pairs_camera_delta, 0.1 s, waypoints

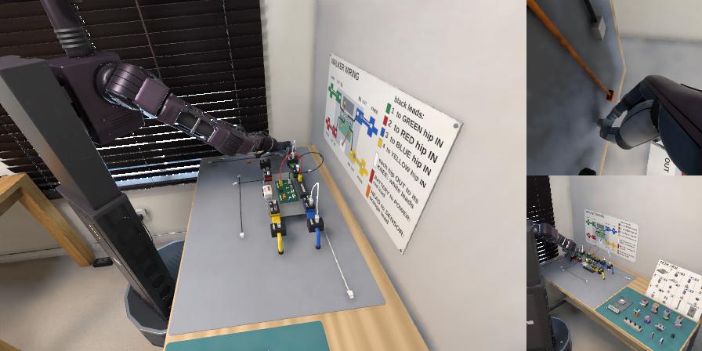R 141 -81 1134, 72 68 10, 45 -58 68, 1, tips 13 29 104, 13 49 105, 5 37 54, -8 34 49, -18 34 44. Base. Camera 646, -8 -80 -60

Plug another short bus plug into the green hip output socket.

position x=-18 y=-24 z=-23 rotation rx=+0.0 ry=+0.4 rz=+0.2 grip=-1 thumb thumb_x=+3 thumb_y=+20 thumb_z=-8 index index_x=+4 index_y=-20 index_z=-9 middle middle_x=+0 middle_y=+1 middle_z=-2 ring ring_x=+0 ring_y=+1 ring_z=-2 little little_x=+0 little_y=+0 little_z=+0 | base forward=+0 left=+0 turn_left=+0.0
